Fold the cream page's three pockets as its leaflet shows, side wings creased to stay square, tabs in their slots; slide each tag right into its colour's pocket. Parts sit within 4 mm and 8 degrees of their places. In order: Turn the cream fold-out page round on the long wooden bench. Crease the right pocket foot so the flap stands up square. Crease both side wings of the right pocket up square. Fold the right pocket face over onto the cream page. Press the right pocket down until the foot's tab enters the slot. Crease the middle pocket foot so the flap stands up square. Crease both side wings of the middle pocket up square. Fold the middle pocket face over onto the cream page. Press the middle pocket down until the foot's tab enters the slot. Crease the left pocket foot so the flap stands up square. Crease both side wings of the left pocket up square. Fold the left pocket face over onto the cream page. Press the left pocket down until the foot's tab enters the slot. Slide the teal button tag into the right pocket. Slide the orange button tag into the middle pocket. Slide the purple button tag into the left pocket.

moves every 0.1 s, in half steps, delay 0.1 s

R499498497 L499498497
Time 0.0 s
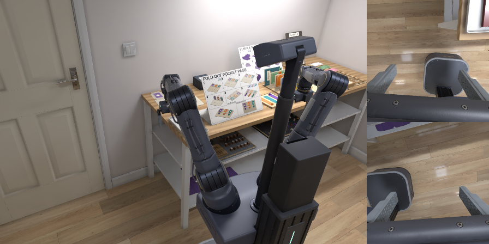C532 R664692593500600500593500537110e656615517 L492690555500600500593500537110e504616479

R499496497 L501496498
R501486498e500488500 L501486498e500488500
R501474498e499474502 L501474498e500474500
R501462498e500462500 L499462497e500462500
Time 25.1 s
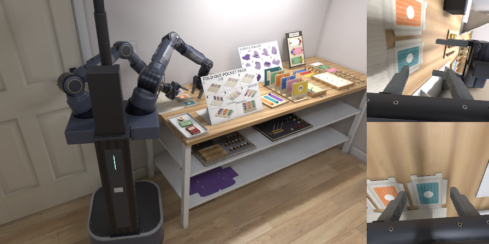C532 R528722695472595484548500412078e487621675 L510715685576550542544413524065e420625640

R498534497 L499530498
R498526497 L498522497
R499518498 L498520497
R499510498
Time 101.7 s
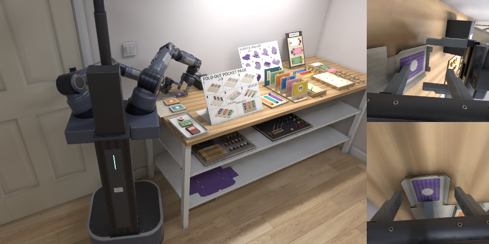C532 R503729723459589480544500410093e482639682 L498723721578550538544413522064e391657665

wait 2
R499498498
R499498498500500500460
R499498498500500500460
R499498498500500500460
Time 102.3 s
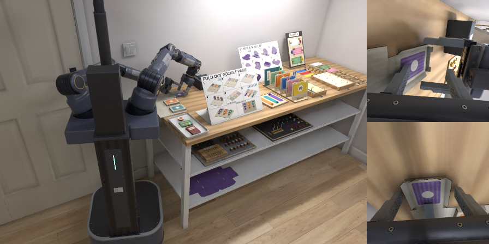C532 R503730723459589480544500410093e482640682 L498723721578550538544413522064e391658665

hold
R499498496499500498462
hold
hold
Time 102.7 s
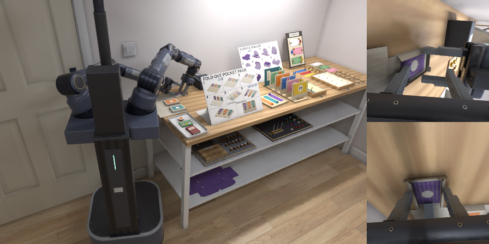C532 R503730723460589480544500410054e482640682 L498723721578550538544413522064e391658665

hold
hold
hold
R497500499
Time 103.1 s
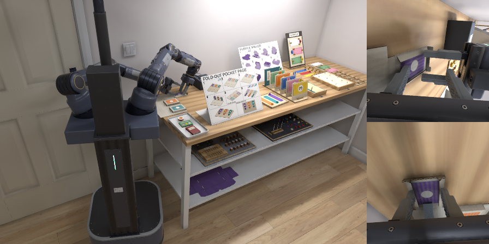C532 R503730723460589480544499410045e482640682 L498723721578550538544413522064e391658665

R499506503
R501510504
R501512504
R501510502
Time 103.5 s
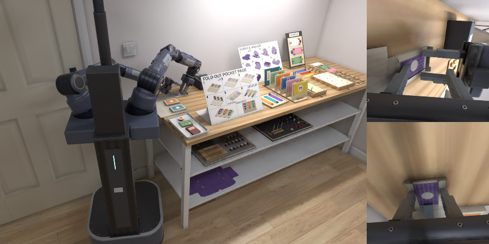C532 R503731723459589479544499410044e483642682 L498723721578549539544413522064e391658665

hold
R500506500502500499500
R500494500
R500480500
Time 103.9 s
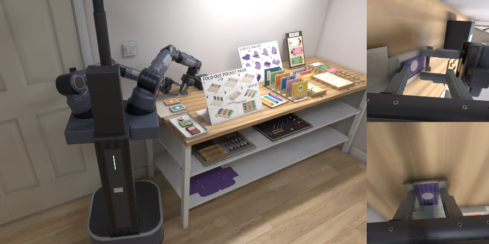C532 R503731723459589480544500410044e484642682 L498723721578549539544413522064e391659665

R503460501501500497500 L501496497
R504450502502500496500 L502488499
R503464501 L502490499500500500500
L499492498
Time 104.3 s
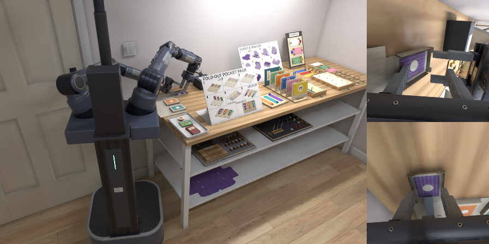C532 R504723724461590481544500410045e482637681 L498722722578550538545413522065e391657665

hold
hold
hold
hold
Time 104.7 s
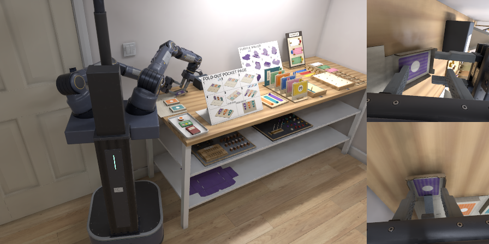C532 R504723724461590481544500410045e482635681 L498722722578550538545413522065e391657665

R499494498502500499540 L497494495
R509482503503500493540 L483480478499496503500
R520468508505500489540 L463466460496492505500
R524466508507500488540 L446472445496488508500
